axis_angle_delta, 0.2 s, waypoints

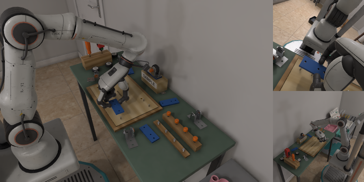R 421 -8 68, -2 -7 -100, -100 8 2, 19, tips 24 39 155, 24 94 156, 9 64 89, -14 61 79, -31 59 72. Base. Camera 185 -621 665, 39 68 -62, 85 -52 -3

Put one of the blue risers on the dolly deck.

position: 0.0 0.4 -2.6; rotation: 0.31 0.11 0.95 2.1; gripper: 0.2; thumb: 0.1 1.4 -0.5; index: 0.1 -1.2 -0.4; middle: 0.0 -0.1 0.1; ring: 0.0 0.0 0.0; little: 0.1 -0.1 0.1
base: 0.0 0.0 0.0
